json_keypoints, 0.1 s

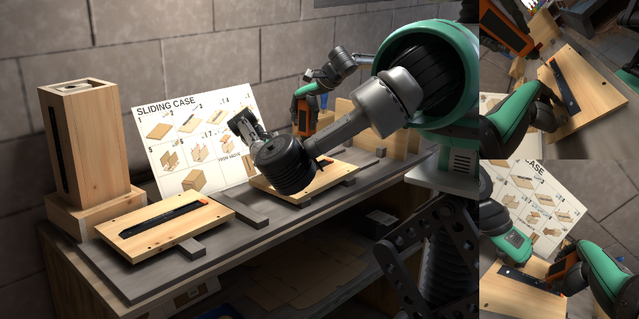R 432 -2 1037, 6 0 -100, 99 -16 6, 37, tips 10 18 124, 22 69 126, 4 71 126, -13 74 122, -28 66 109. L 461 90 892, 0 -5 -100, 6 100 -5, 10, tips 15 -29 124, 15 -64 125, 6 -44 74, -10 -40 66, -21 -39 60. Base. Camera -309 1041 1454, 64 -67 -38, -73 -68 -3
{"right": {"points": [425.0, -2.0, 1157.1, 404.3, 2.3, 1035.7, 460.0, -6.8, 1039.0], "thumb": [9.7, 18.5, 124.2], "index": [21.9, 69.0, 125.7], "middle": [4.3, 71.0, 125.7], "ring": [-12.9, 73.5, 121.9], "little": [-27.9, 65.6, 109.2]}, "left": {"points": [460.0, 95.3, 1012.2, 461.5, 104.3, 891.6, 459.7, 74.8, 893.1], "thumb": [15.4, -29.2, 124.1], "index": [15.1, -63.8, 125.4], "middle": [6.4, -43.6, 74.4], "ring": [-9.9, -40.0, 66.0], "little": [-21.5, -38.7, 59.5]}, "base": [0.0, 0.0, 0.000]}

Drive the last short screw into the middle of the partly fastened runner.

{"right": {"points": [428.1, -1.9, 1156.8, 415.7, 3.4, 1035.8, 454.6, -9.7, 1038.2], "thumb": [10.1, 41.5, 119.2], "index": [20.9, 58.1, 123.0], "middle": [4.3, 62.7, 123.2], "ring": [-12.1, 71.3, 121.7], "little": [-27.8, 66.4, 109.2]}, "left": {"points": [460.0, 96.4, 1003.2, 460.9, 105.5, 882.5, 459.0, 74.2, 884.2], "thumb": [13.9, -28.0, 125.0], "index": [14.5, -64.4, 124.8], "middle": [6.3, -43.4, 73.6], "little": [-21.2, -38.6, 59.4]}, "base": [-0.1, 0.0, 0.000]}
